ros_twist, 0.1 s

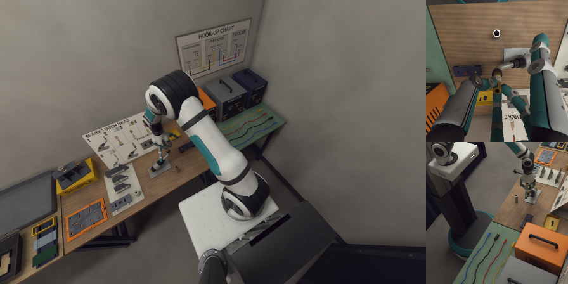R 586 180 220, 0 0 -100, 79 62 0, 11, tips 0 -13 146, 96 -31 142, 9 10 146, -8 11 146, -90 -30 145. Base. Camera 5 153 1006, 49 -27 -83, -48 -88 0

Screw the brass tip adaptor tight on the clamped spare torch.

twist: {linear: {x: -0.004, y: -0.001, z: -0.001}, angular: {x: 0.03, y: -0.01, z: -1.99}}
gripper: {position: 0.000}
thumb: {thumb_x: 0.000, thumb_y: 0.000, thumb_z: 0.000}
index: {index_x: 0.000, index_y: 0.000, index_z: 0.000}
middle: {middle_x: 0.000, middle_y: 0.000, middle_z: 0.000}
ring: {ring_x: 0.000, ring_y: 0.000, ring_z: 0.000}
little: {little_x: 0.000, little_y: 0.000, little_z: 0.000}
cmd_vel: {linear: {x: 0.000, y: 0.000}, angular: {z: 0.00}}
